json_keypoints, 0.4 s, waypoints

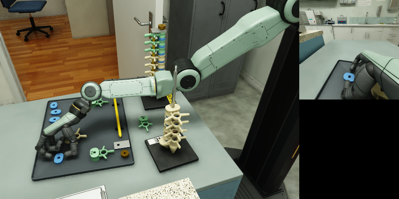R 889 -8 14, 14 55 -82, 98 -21 3, 23, tips 22 27 129, 23 85 130, 8 52 89, -13 48 80. Base. Camera 766 610 686, -26 -75 -60, -95 32 0
{"arm": {"points": [871.8, -74.7, 111.9, 868.0, -3.6, 12.9, 910.1, -12.7, 14.1], "thumb": [22.3, 26.6, 128.7], "index": [22.7, 85.3, 130.1], "middle": [7.9, 52.3, 89.4], "ring": [-13.5, 48.2, 79.7]}, "base": [0.0, 0.0, 0.000]}

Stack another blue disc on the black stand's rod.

{"arm": {"points": [872.6, -73.5, 100.8, 869.7, -2.6, 1.9, 909.8, -11.0, 3.2], "thumb": [22.3, 28.1, 128.7], "index": [22.6, 83.2, 130.1], "middle": [7.6, 52.3, 88.6], "ring": [-13.5, 48.4, 78.2]}}
